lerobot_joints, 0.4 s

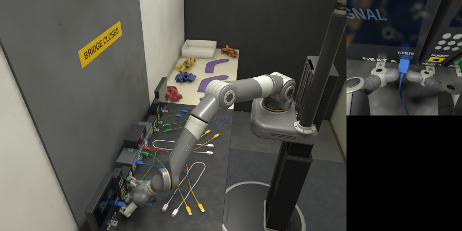R joints -47 70 10 67 103 -43 38, 664 566 52, 72 10 -69, 9 -99 -5, 12, tips 0 -21 161, 30 126 156, 0 14 159, -30 130 152. Torso joints 869. Camera 227 1206 1047, 24 -78 -58, -96 -27 -3
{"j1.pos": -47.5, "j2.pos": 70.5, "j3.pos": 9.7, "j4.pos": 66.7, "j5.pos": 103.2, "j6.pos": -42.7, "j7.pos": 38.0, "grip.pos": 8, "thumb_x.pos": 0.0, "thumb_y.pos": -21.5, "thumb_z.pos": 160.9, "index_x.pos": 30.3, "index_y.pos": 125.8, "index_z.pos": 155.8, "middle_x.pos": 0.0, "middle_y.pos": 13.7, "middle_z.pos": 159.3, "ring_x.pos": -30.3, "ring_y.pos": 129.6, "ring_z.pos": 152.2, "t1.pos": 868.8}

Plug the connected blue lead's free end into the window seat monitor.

{"j1.pos": -46.4, "j2.pos": 71.8, "j3.pos": 10.0, "j4.pos": 63.9, "j5.pos": 103.8, "j6.pos": -42.8, "j7.pos": 34.6, "grip.pos": 0, "thumb_x.pos": 0.0, "thumb_y.pos": 7.1, "thumb_z.pos": 139.7, "index_x.pos": 30.3, "index_y.pos": 125.2, "index_z.pos": 156.3, "middle_x.pos": 0.0, "middle_y.pos": -24.1, "middle_z.pos": 129.1, "ring_x.pos": -30.3, "ring_y.pos": 126.5, "ring_z.pos": 155.3, "t1.pos": 868.7}
